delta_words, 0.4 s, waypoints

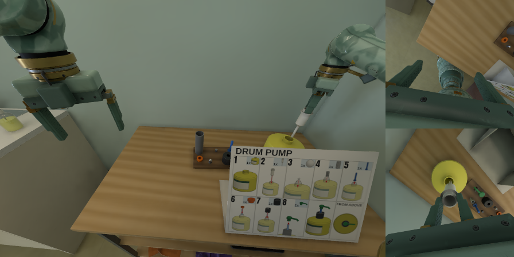R 452 244 442, 1 100 -1, -59 0 -81, 30. L -234 183 235, 0 100 0, 96 0 29, 110. Base. Camera 546, 0 61 79, 100 0 0

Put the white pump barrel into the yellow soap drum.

R left 3 down 87 away 7 tipaway 0 close 10 B500500500
